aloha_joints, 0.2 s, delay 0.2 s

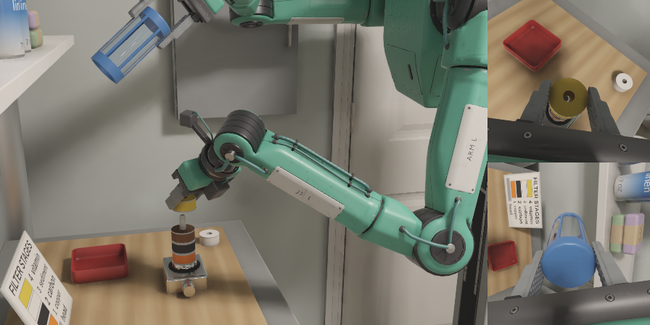R joints 90 -9 -74 81 -137 79 -31, 632 270 1349, 68 37 -64, 56 31 77, 56. L joints 10 13 2 112 43 -83 147, 595 221 1033, 52 -51 -68, -69 -72 1, 44. Torso joints 822. Camera 470 1197 1387, 1 -96 -28, -100 -1 -1
[0.170, 0.233, 0.031, 1.953, 0.759, -1.448, 2.557, 0.40, 1.565, -0.164, -1.294, 1.405, -2.383, 1.373, -0.545, 0.51, 0.822]

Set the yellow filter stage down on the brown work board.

[-0.030, 0.251, 0.110, 1.988, 0.786, -1.317, 2.484, 0.36, 1.564, -0.162, -1.295, 1.406, -2.384, 1.372, -0.544, 0.42, 0.822]
